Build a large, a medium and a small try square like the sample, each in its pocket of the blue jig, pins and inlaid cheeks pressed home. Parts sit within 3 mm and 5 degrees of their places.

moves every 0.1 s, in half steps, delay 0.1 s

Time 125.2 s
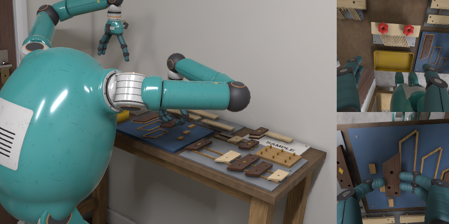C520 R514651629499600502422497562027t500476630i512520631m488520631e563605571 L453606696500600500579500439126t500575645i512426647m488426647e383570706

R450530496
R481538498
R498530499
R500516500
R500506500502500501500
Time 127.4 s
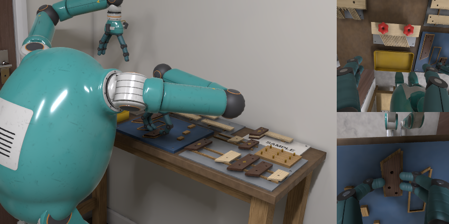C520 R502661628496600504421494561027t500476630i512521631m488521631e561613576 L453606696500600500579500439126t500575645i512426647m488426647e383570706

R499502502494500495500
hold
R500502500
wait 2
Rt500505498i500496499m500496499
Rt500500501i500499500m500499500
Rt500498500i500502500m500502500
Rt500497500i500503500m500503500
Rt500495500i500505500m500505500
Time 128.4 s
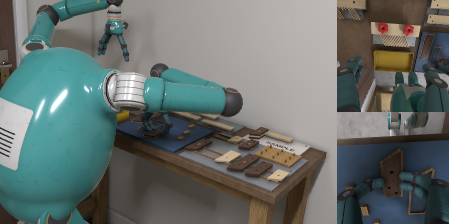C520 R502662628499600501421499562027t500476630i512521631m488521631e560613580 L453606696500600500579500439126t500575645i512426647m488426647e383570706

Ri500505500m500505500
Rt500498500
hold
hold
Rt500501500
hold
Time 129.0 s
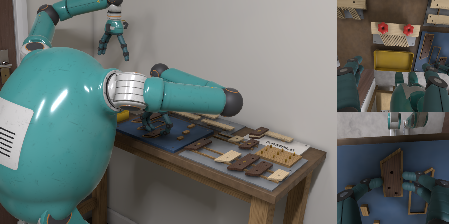C520 R502662628499600501421499562037t500472630i512527631m488526631e560613580 L453606696500600500579500439126t500575645i512426647m488426647e383570706

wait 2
R500478500
R504456498
R522448484
R546452467
R566470450
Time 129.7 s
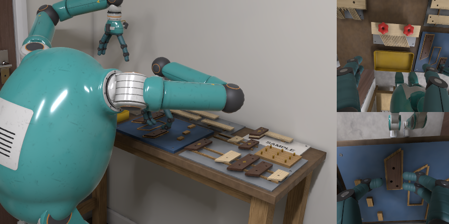C520 R504654627499600501421499562037t500472630i512527631m488527631e561608578 L453606696500600500579500439126t500575645i512426647m488426647e383570706

R579490440
R583498435
R583500438500502500500t500499500m500501500
R583500438
R585500436
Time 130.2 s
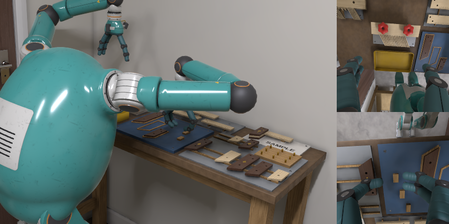C520 R527650609498600501422498562037t500472630i512527631m488527631e561593538 L453606696500600500579500439126t500575645i512426647m488426647e382570706

R583500435
R585500436t500499499i500501499
R585500436500502500500
R583498438
R583498438i500501500e457452464
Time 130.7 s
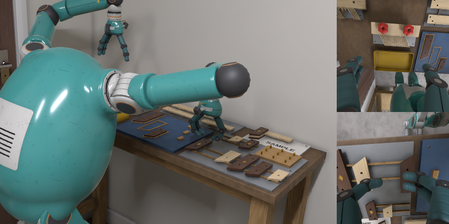C520 R551650592498600501423498563039t500471629i512527630m488527631e547573518 L453606696500600500579500439126t500575645i512426647m488426647e383570706

R583500435
R585500436
R583500438
R582500437500502500500
R578502439i500501500m500501499
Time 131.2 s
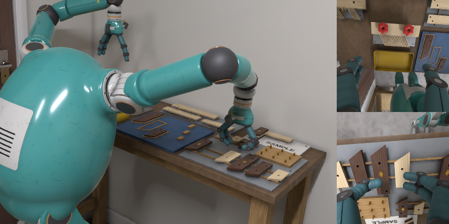C520 R572650576498600502423498563039t500471629i512528630m488527631e541567513 L453606696500600500579500439126t500575645i512426647m488426647e382570706

R566508450
R551514464m500501500
R529520479
R509522492
hold
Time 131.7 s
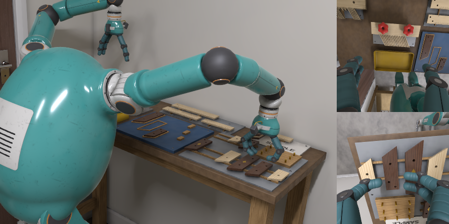C520 R588653564498600502423497564040t500471629i512528630m488528631e541567513 L453606696500600500579500439126t500575645i512426647m488426647e382570706

R499504502
hold
hold
hold
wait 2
R501514498500498500500
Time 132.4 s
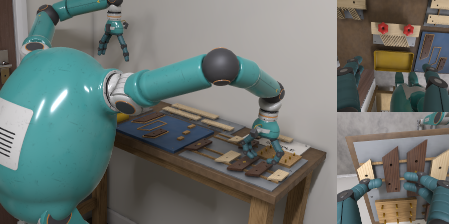C520 R588655564498600502423498564040t500471629i512529630m488529631e542568513 L453606696500600500579500439126t500575645i512426647m488426647e383570706

R503526500501496498500
R503528500
R501522498500498500500
R501518498
R500514500
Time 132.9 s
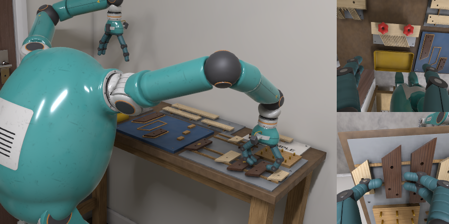C520 R589661564499600502422498562040t500471629i512529630m488529631e543570514 L453606696500600500579500439126t500575645i512426647m488426647e383570706

hold
hold
Rt500505500i500496500m500496500
Ri500495500m500495500
Rm500495500
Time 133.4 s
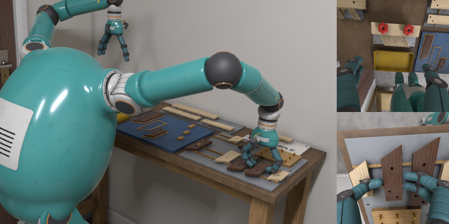C520 R589662564499600502422498562037t500473629i512527630m488527631e544570514 L453606696500600500579500439126t500575645i512426647m488426647e383570706

Rt500503500i500495500m500495500
Rt500497500i500495500m500499500
Rt500500499i500499499m500498499
Rt500501498i500499499
Rt500505499i500499500m500496499
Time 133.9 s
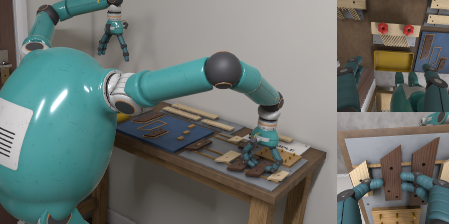C520 R589662564499600502422498562032t500474629i512523630m488523630e544570514 L453606696500600500579500439126t500575645i512426647m488426647e383570706

R500498500i500498500
hold
Rt500505498i500496499m500495499
Rt500506497i500495498
Rm500494498
R500496500
R500482500t500507497i500494498m500493498
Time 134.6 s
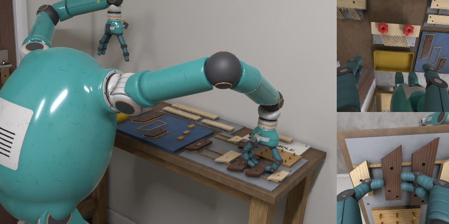C520 R589662564499600502422498562031t500475630i512523631m488523631e543570514 L453606696500600500579500439126t500575645i512426647m488426647e383570706

R498464503
R481454518t500509496i500493497m500492497
R461452538
R442470556
R430490567
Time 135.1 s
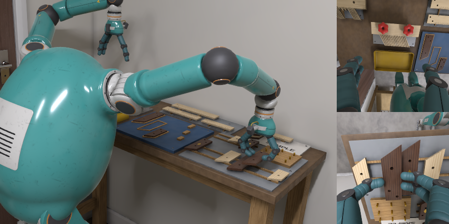C520 R584652568499600502422498562031t500475630i512523631m488523631e541567513 L453606696500600500579500439126t500575645i512426647m488426647e383570706

R424500572
R424502572
R425502571
R424500572
R424500572
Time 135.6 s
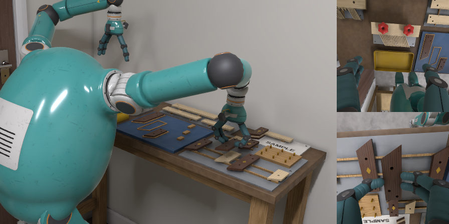C520 R563651588499600502422498562031t500475630i512523631m488523631e546572517 L453606696500600500579500439126t500575645i512426647m488426647e383570706

R424500572
R424500572e548564562
R424502572
R424502572502500501500
R422502571
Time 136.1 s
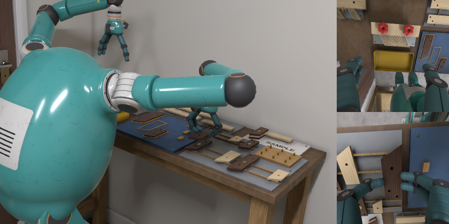C520 R542651608499600502422498562031t500475630i512523631m488523631e559590533 L453605696500600500579500439126t500575645i512426647m488426647e383570706

R422500571
R422500574
R424500572
R424500572
R422502571
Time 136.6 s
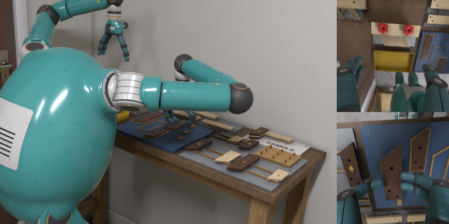C520 R520651627498600502422497562031t500475630i512523631m488523631e563605565 L453606696499600500579500439126t500575645i512426647m488426647e383570706

R425502571
R427506568e464508601
R436514559
R459528537
R483538515503500500500
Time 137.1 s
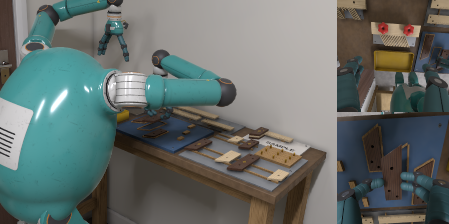C520 R500653646498600502422497562031t500475630i512523631m488523631e555609594 L453606696499600500579500439126t500575645i512426647m488426647e383570706

R496532502
R498516499
R500506500
hold
hold
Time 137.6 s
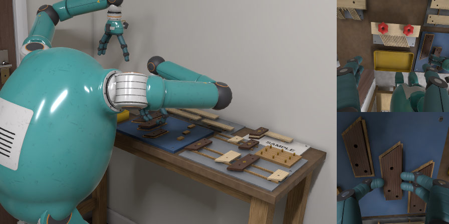C520 R498659648498600503422497562031t500475630i512523631m488523631e553613596 L453606696500600500579500439126t500575645i512426647m488426647e383570706

hold
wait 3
R498502499504500505500
R497504500509500512500
R497506500
R500506500 L500500500
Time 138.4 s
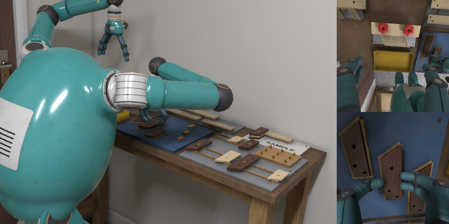C520 R497660648493600507422491562031t500475630i512523631m488523631e555615593 L453606696500600500579500439126t500575645i512426647m488426647e383570706

R503506500
R504504498
R504502498
R504500498
R503502500496500495500
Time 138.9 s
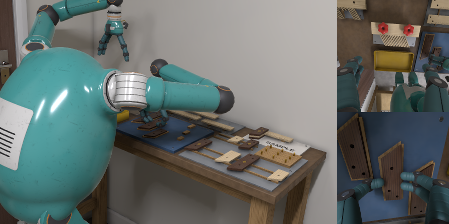C520 R498661648493600507422490562031t500475630i512523631m488523631e555615592 L453606696500600500579500439126t500575645i512426647m488426647e383570706

R500502500493500492500
R499502502493500492500
R499504502496500495500
hold
hold
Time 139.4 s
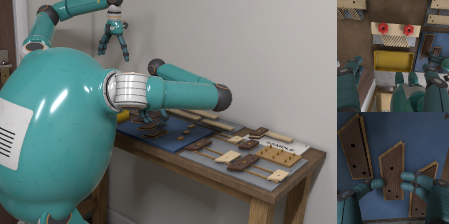C520 R498662648498600503422497562031t500475630i512523631m488523631e553615595 L453606696500600500579500439126t500575645i512426647m488426647e383570706

hold
Rt500504498i500496498m500496498
Rt500500501i500499500m500499500
Rt500498500i500502500m500502500
Rt500497500i500503500m500503500
Rt500495500i500505500m500505500
Ri500505500m500505500
Rt500498500
hold
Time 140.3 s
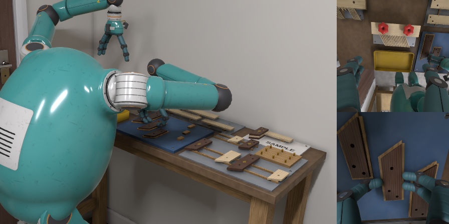C520 R498662648498600503422497562039t500470630i512527631m488527631e553615596 L453606696500600500579500439126t500575645i512426647m488426647e383570706

hold
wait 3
R500486500
R500472500
R502464501
R500464500
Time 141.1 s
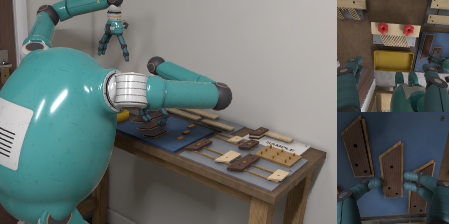C520 R498658648498600503422497562042t500470630i512529631m488529631e553613596 L453606696500600500579500439126t500575645i512426647m488426647e383570706

R500472500
R500482500
hold
hold
R500500500
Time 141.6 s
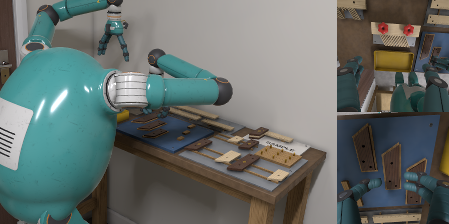C520 R498652648498600503422497562042t500470630i512529631m488529631e554610597 L453606696500600500579500439126t500575645i512426647m488426647e383570706

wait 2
Rt500495505i500505505m500505505
Rt500483514i500519514m500519514
Rt500468517i500535516m500535516
Rt500465511i500538510m500538510
Rt500474504
Rt500484498i500513499m500513499
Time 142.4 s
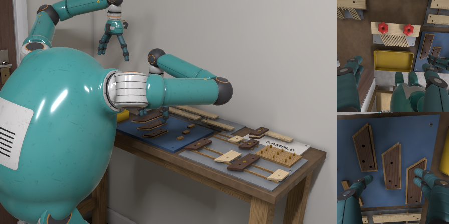C520 R498652648498600503422497562102t500441647i512561647m488561648e554610597 L453606696500600500579500439126t500575645i512426647m488426647e383570706

hold
Rt500496499
R504500498t500501500i500499500m500499500
R517500491t500507502i500496502m500496502
R535498481t500504500i500496500m500497500
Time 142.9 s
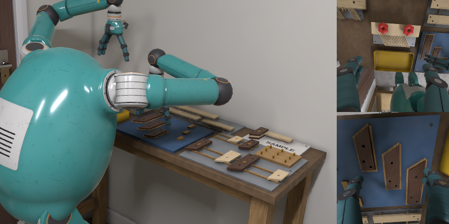C520 R498652648499600503422497562126t500425646i512574646m488574647e554609596 L453606696500600500579500439126t500575645i512426647m488426647e383570706

R550498471t500504500i500495500m500496500
R559500467t500502499i500493499m500493499
R561498467499500502500t500503499i500496499m500497499
R561498467t500506499i500496499m500494499
R561498467t500508500i500495500m500496500
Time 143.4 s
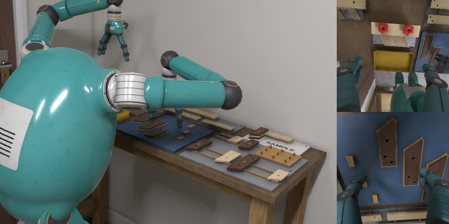C520 R512652640498600503422497562116t500432646i512565647m488566647e560608582 L453606696500600500579500439126t500575645i512426647m488426647e383570706

R561498467t500506500i500494500m500492500
R561498467500500500500t500508500i500494500m500495500
R561500467t500507500i500491500m500492500
R561498467t500507500i500494500m500495500
R561498467500500500500t500506500i500491500m500491500
